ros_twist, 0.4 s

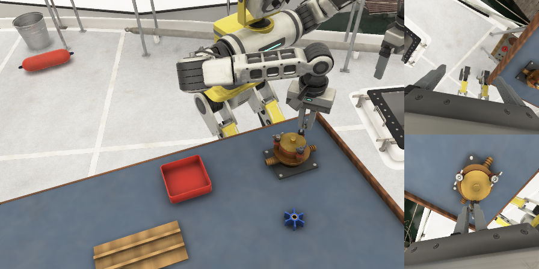R 425 -156 964, 0 1 -100, -87 -49 0, 13. L 459 131 1041, 0 0 -100, 0 -100 0, 110. Base. Camera 857 -721 1642, -61 34 -72, 55 83 -8

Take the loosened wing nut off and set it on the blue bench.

right_twist: {linear: {x: 0.215, y: 0.042, z: -0.004}, angular: {x: -0.01, y: -0.01, z: -0.37}}
right_gripper: {position: 0.000}
left_twist: {linear: {x: 0.000, y: 0.000, z: 0.000}, angular: {x: 0.00, y: 0.00, z: 0.00}}
left_gripper: {position: 0.110}
cmd_vel: {linear: {x: 0.000, y: 0.000}, angular: {z: 0.000}}
